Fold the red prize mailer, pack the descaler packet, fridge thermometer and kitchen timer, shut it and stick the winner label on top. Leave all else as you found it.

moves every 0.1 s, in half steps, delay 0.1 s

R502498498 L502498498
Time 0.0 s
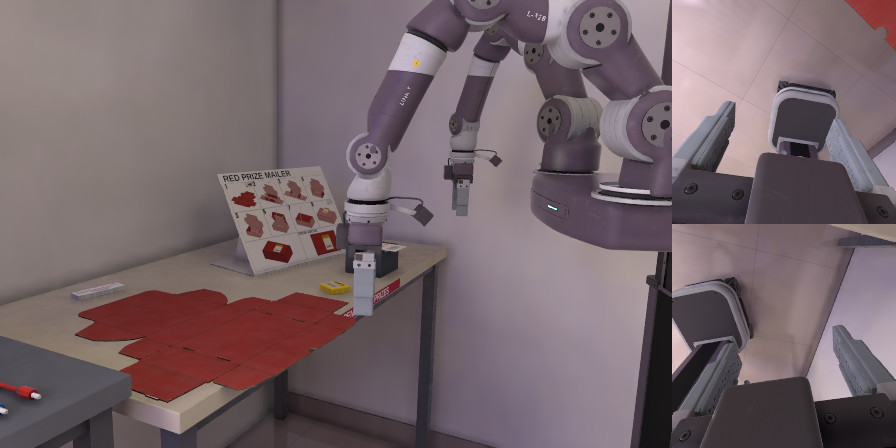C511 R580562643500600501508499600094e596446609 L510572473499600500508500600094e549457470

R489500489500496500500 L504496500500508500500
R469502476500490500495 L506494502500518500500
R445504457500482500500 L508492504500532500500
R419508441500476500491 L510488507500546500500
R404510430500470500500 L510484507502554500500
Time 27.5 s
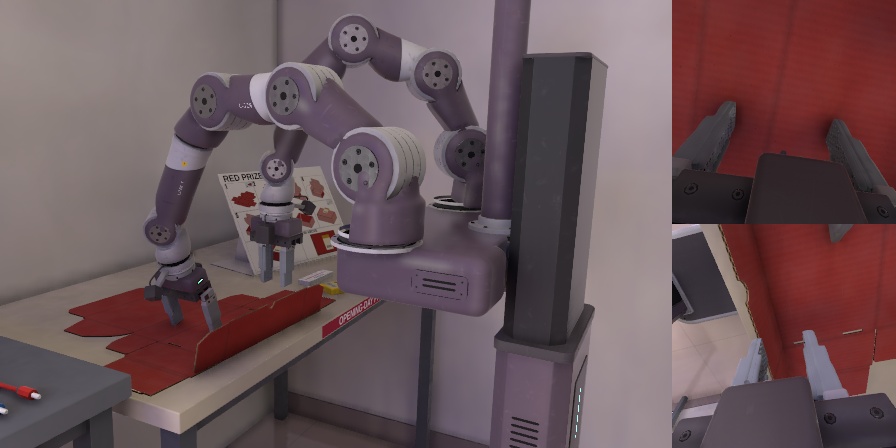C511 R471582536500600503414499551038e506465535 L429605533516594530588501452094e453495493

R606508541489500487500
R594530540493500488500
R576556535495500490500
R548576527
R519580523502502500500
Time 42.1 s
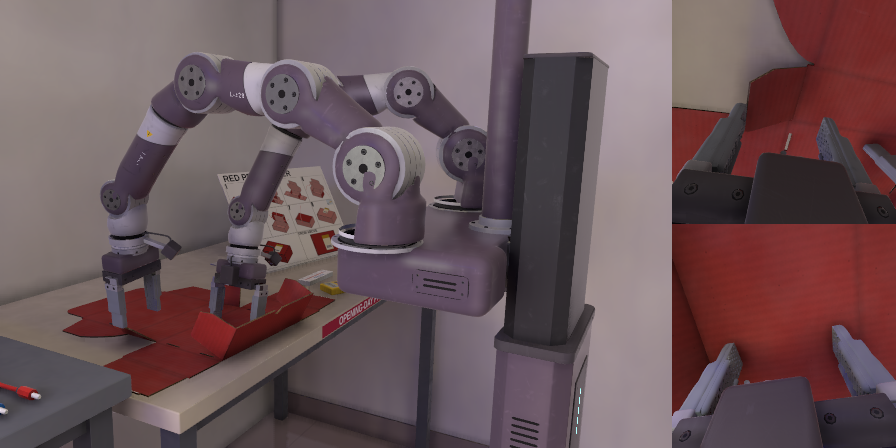C511 R447606533489598482413499549093e491492541 L406594512502599510546490588073e448489484

L491552481508500497500
L500542500510500495500
L507520512510500493500
L509492519510500493500
L511470521510500493500
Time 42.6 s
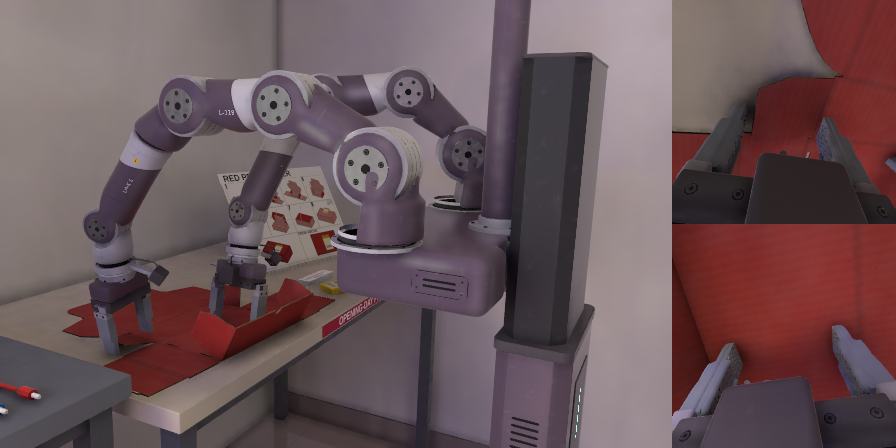C511 R447606533489598482413499549093e491492541 L404604508506598517546482587073e444497481

L512456525508500495500
L518456531504500494500
L514474525502500496500
L505492512
hold
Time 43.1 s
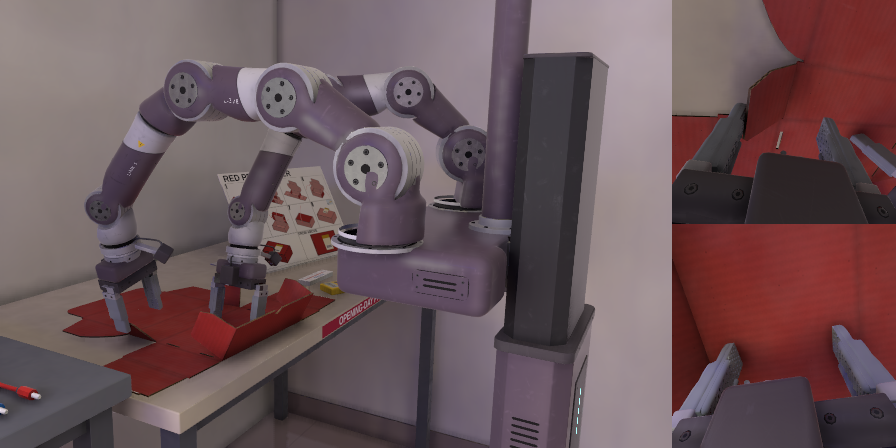C511 R447606533489598482413499549093e491492541 L407594514511597523545475586073e446491481

hold
L513488523498500500485
L525480546496502500469
L531494552494504502500
L527510548494506504496
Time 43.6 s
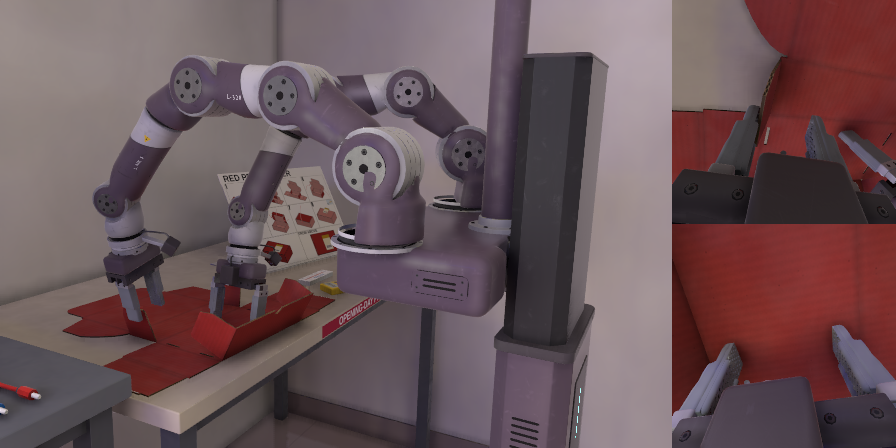C511 R447606533489598483413499549093e491492541 L410592519511597522545476586042e448489484

L525524544496506502500
L524534540
L518538531
L513538523
L507532514
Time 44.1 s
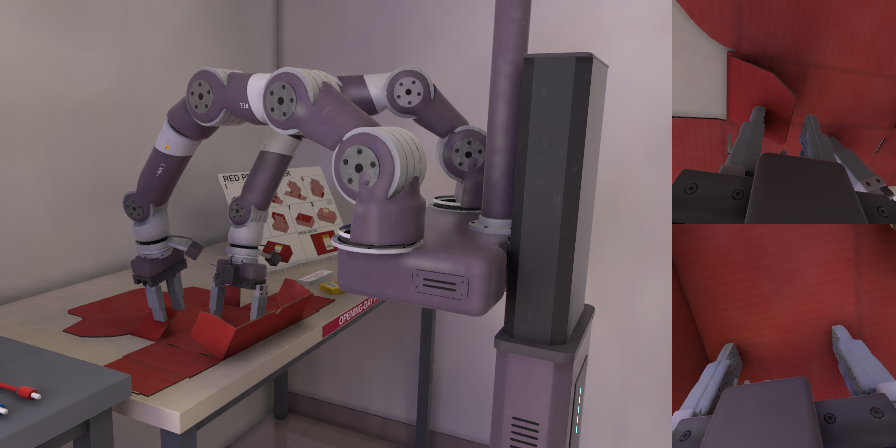C511 R447606533489598482413499549093e491492541 L417599530510598518548479585038e451494493

L504520506500500500503
L498490502494500504500
L494462498487500509506
R502512498 L488434493481506513500
R504504498 L485418489477516515512
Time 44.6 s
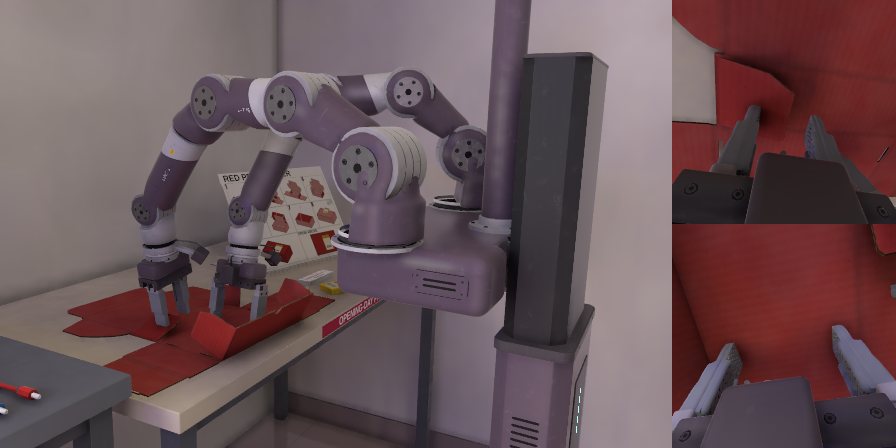C511 R447606533489598482413499549093e491492541 L417599532507599513549485586048e453494496

R504494498 L485434483483540511500
R500486496 L485460477492562505511
R489486479490500505500 L486476475496572502500
R481492459479500511500 L488484475498574502511
R475496452477500515500 L489488477500574500500
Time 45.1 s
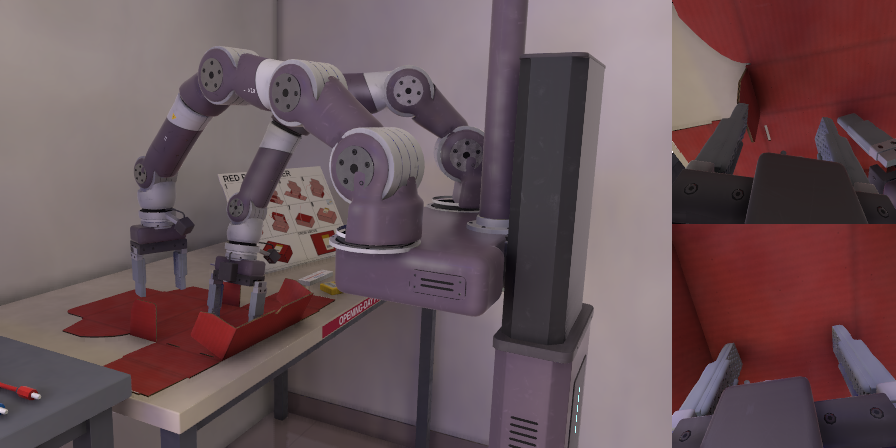C511 R446604531488597479413500549094e492490540 L413585527500600500582500558071e456484495

R475496456477500515500 L487490479500574500511
R484500473485500509500 L485490479500572500500
R495504490 L487494477500572500500
R500506498 L489504477500572500500
R502506500 L489516479500570500500
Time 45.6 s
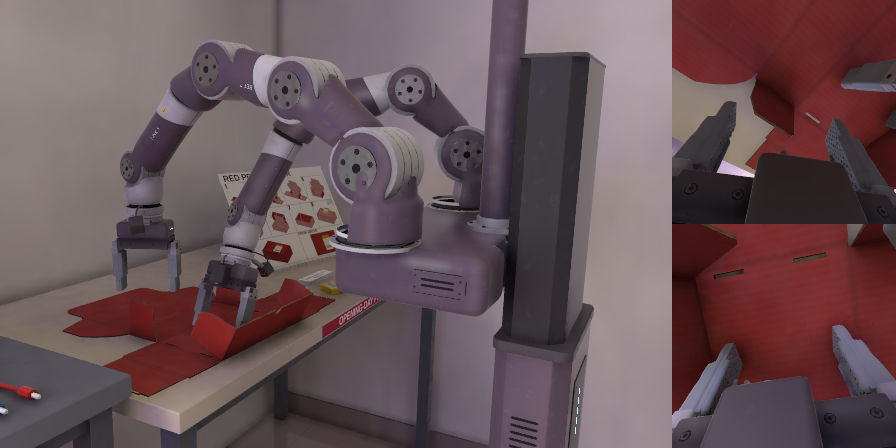C511 R441604522480592465413500549094e493495540 L409583521500600500600500490093e454483491

R502506500 L493538484500552500500
R502508500 L499554490500530502500
R502512500 L500552496500514502500
R502516500 L504544496
R500520502 L508526495
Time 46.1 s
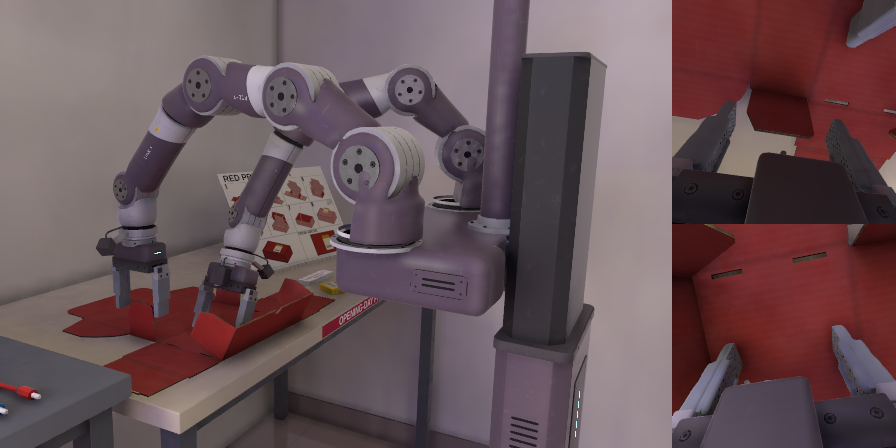C511 R441605522480591465413499549093e492496540 L407593517500600500587500450093e451490490

R500524502 L510506495
L510496495
L510494495
L514492493
L519488491
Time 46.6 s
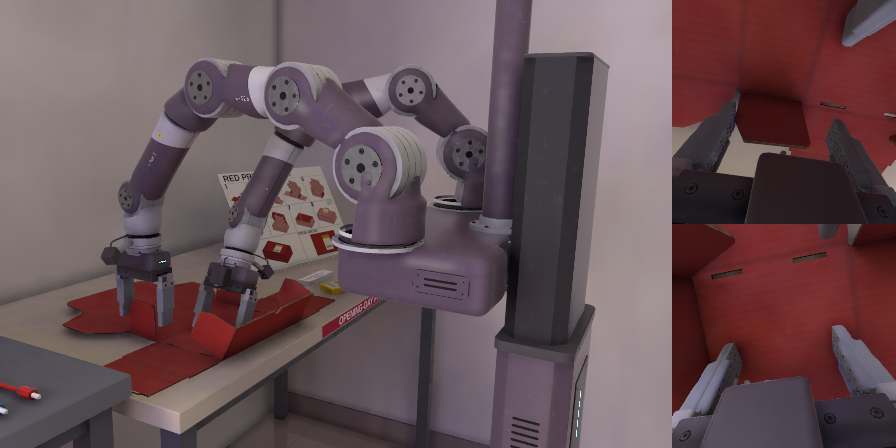C511 R441605522479591464413499549093e492496540 L409595516499600501587501451093e451490490

L523486487
L525486486
L531486482
L537486478
L542488477
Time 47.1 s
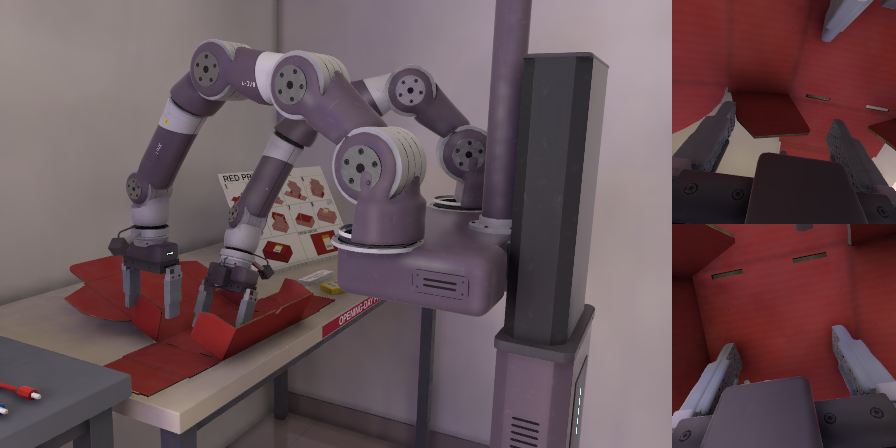C511 R441605522479591464413499549093e492496540 L414590513497600502587503451094e454482488

L542494475
L542496475493500488500
L544498475491500483500
L542502477489500481500
R498524502 L539504478487500477500
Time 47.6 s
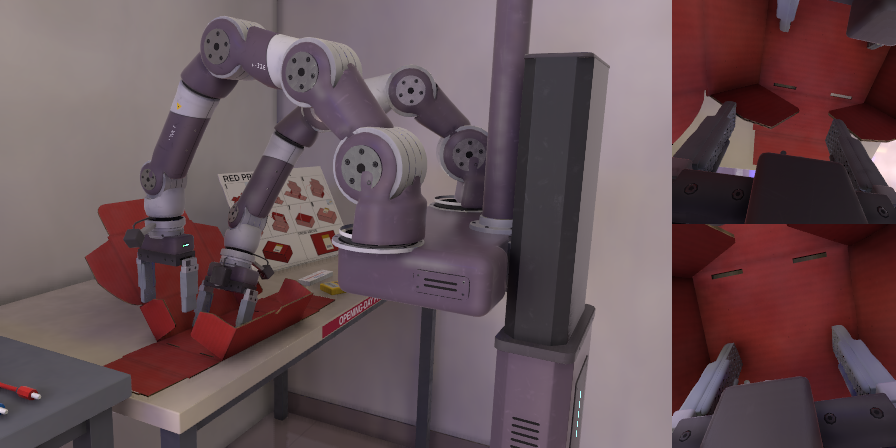C511 R441605522479591464413499549093e492496540 L423586508501600500587499450093e459475486

L535508480487500477500
L533510480487500479500
L529514482489500481500
L527516484491498485500
L521514487494498494500
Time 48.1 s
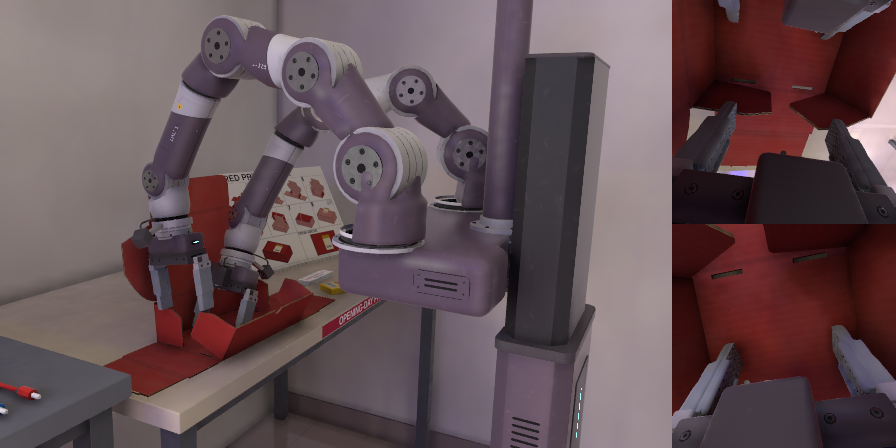C511 R441605522479591465413499549093e492497540 L432586503515598492585482451092e458475486

R500520504 L517512489498500498489
R503504510504500496500 L512516495500500500500
R511482521508500495500 L506520500502500502480
R528454540517500489500 L499520510504500506500
R543432557525500486466 L501518512505500508485
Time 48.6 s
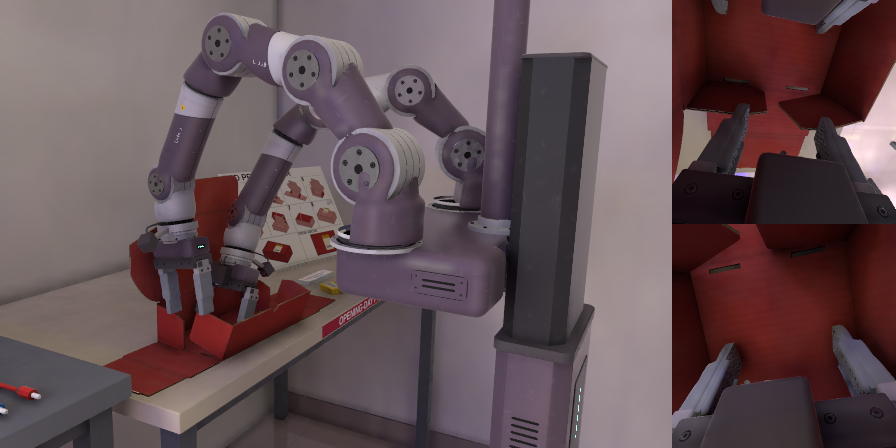C511 R441604524481593467413500549094e493494541 L434587502513599493586485451066e460474485

R550426567531500482500 L501522514505500508500
R551428575531502480460 L501520514505500510489
R557444582525514482478 L501520512507500510500
R563462586519526487474 L503518510507500510500
R565478590513536489500 L503520508
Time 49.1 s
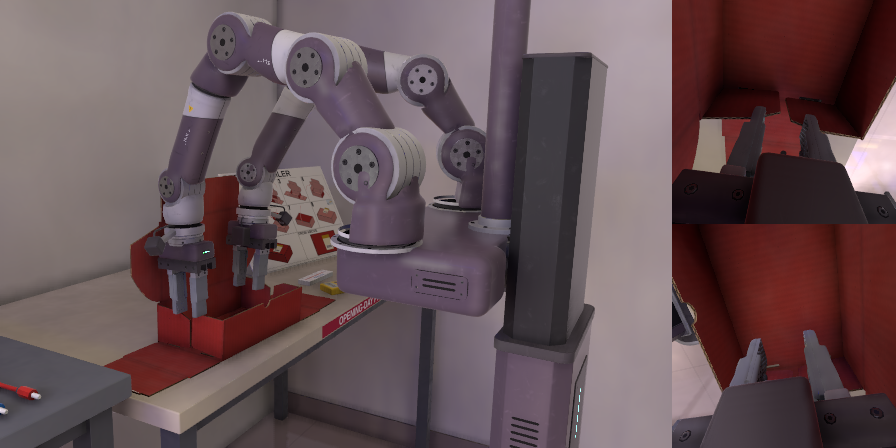C511 R455586543495599491415500553039e499474543 L433589506503600499587497450037e462473486

R564488592509544491490 L506522504502498502500
R555498588506556492500
R545506577506564494494
R538512566504566496500
R530514558502568498500
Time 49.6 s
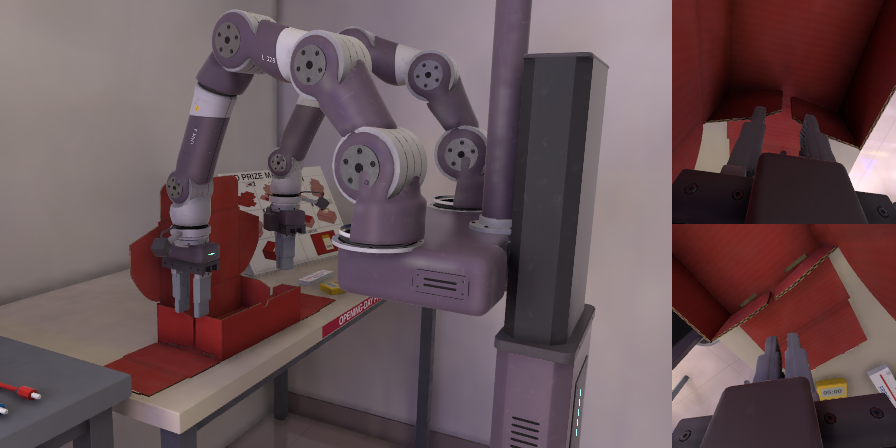C511 R470583567499600499448500586009e507469555 L433589507498600502587503451037e463473487

R527516556502570498500
R525518556502568498491
R525524556502564498500
R525532556504560498500
R523542555506554498500
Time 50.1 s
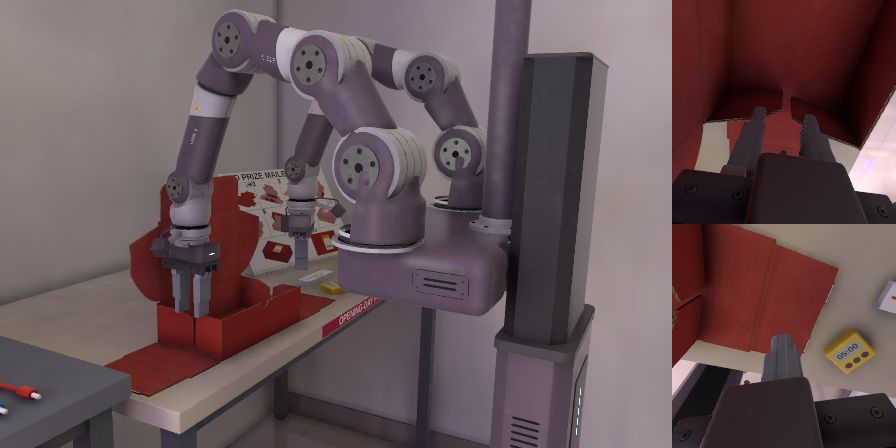C511 R478589583500600500510500599000e509472565 L433589507498600502587503451037e463473487

R519546551508546498500
R514538539508536498500
R510526527506524498500
R505512514502512498500
hold
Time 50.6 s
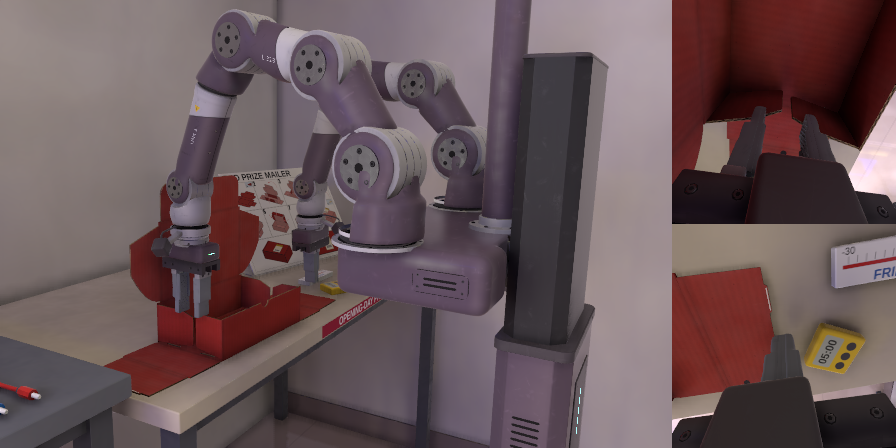C511 R483599596502600504548496588000e508481574 L433589507498600502587503451037e463473487

hold
hold
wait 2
R496500498
hold
R496500498
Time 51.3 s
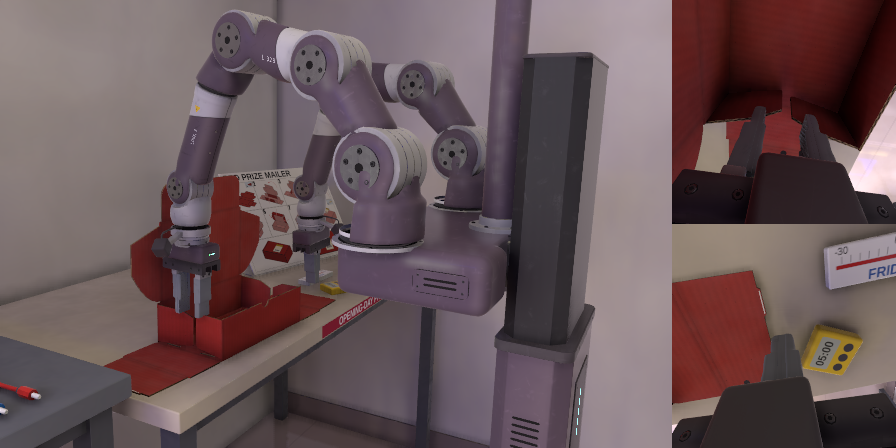C511 R483600596502600504549495587000e508482574 L433589507498600502587502451037e463473487

hold
R498500498
hold
R500506498
R500520498
R500526500
R498526500
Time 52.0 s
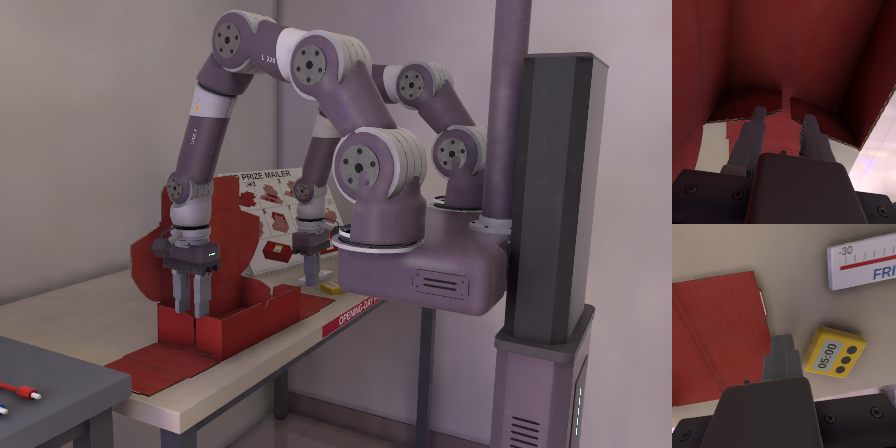C511 R483602596503600504549495587000e508483574 L433589507498600502587502451037e463473487

R498522498
R498514498
R500510498
R500510498
R498508500
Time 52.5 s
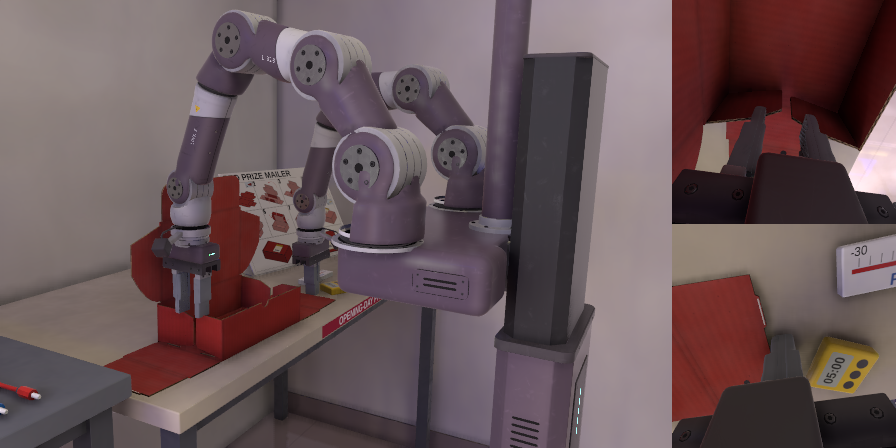C511 R483607596503600504549495587000e506488575 L433589507498600502587502451037e463473487

hold
hold
R497506492
R495502486502502498500 L502522496
R495502484 L504524498498500498500
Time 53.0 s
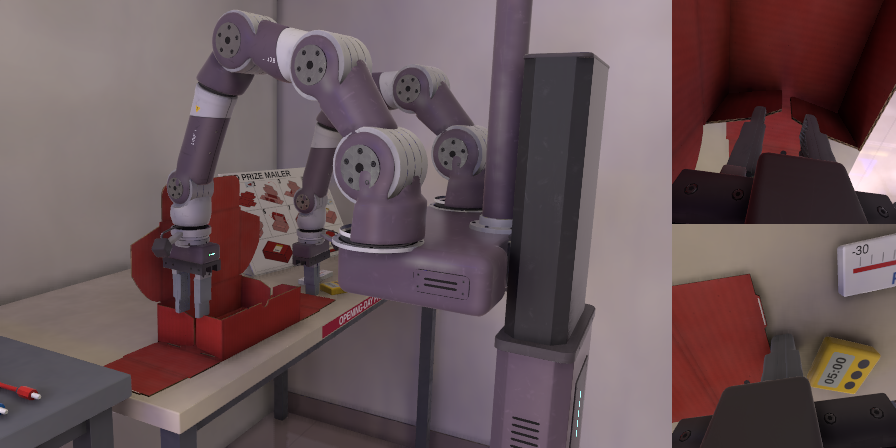C511 R483607596502600505549495587000e506488575 L433589507498600502587503451037e463473487

R495500488
R495496492498500500500
R495488492
R493476492496500502500
R491466489
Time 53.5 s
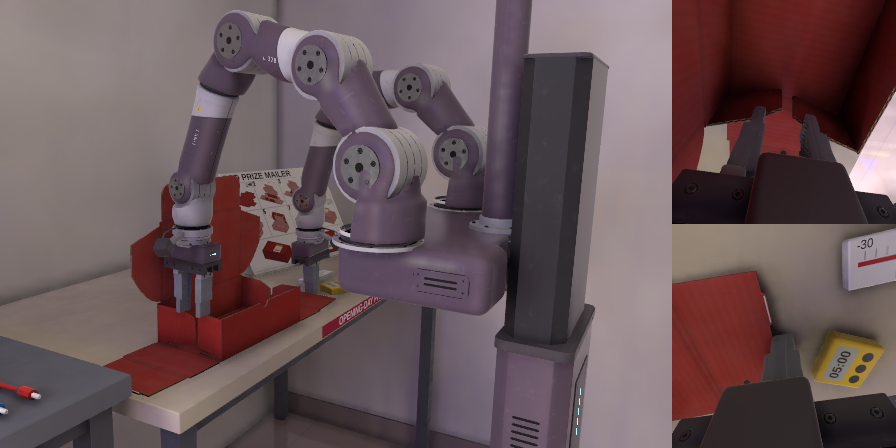C511 R483606594503600505550494587000e506486573 L433589508497600502587503451037e463473487

R491458485494500504500
R487452479492500505500
R482454471490500505500
R476458464492500503500
R473470456494500504500
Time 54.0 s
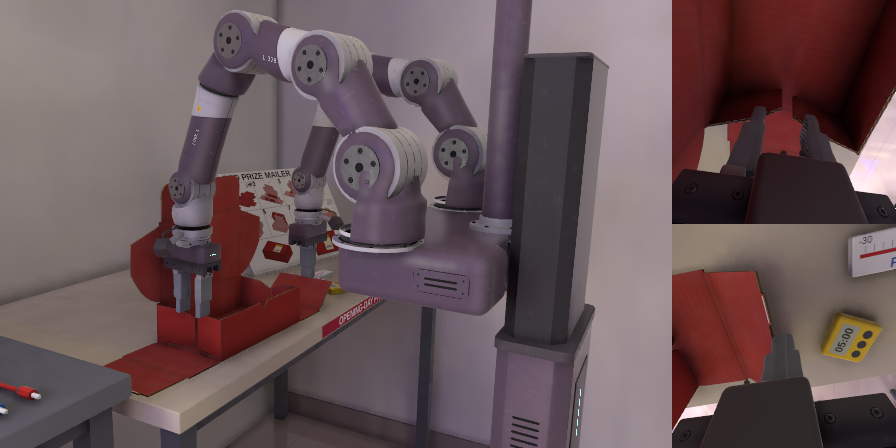C511 R480594590499600499550502587000e509477571 L433589508497600502587504451037e463473487

R475482458494500504500e501490486 Le485512511
R496502498e504502506 Le487512511
R521518541
R532538558496500502500
R529554552496500502500
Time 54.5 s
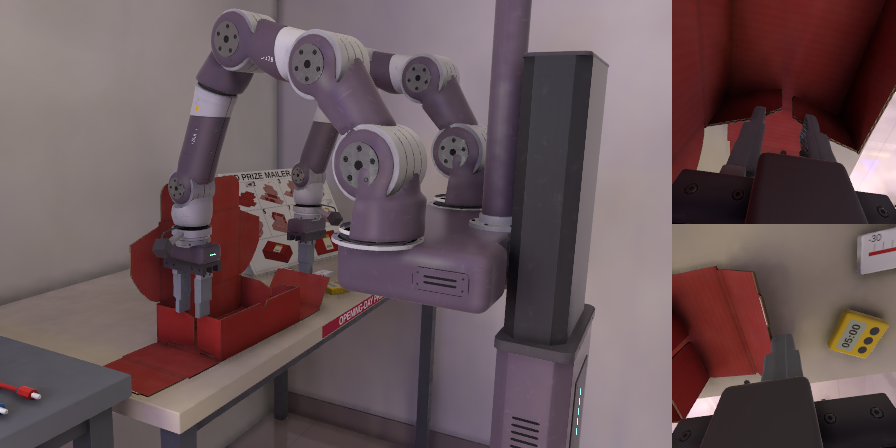C511 R480593590497600495549505587000e510476570 L433589508497600502587504451038e462472487

R516562531498500502500
R504558506498500504500
R493532488494500506500
R485502477492502505500
R484478473488500507500
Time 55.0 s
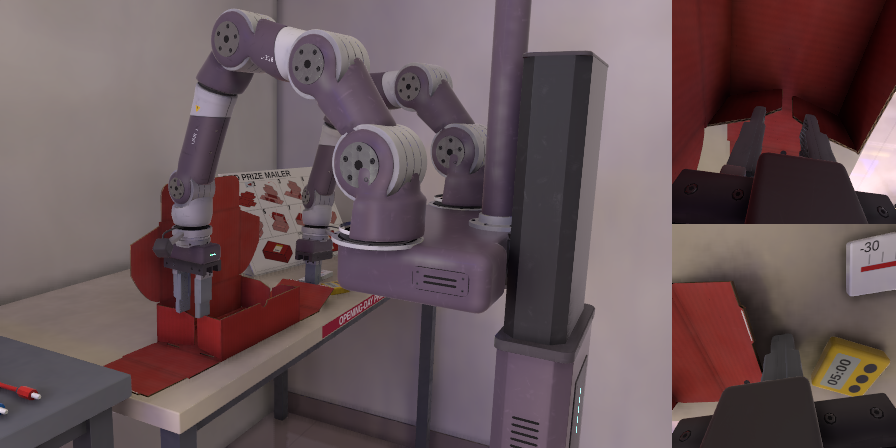C511 R483606594494599489549512586000e510488579 L433589508497600502587503451037e462472487

R484460473485500509500
R482444473483500511500
R478434465481500511500
R473430456483500509500
R469430448490500505500
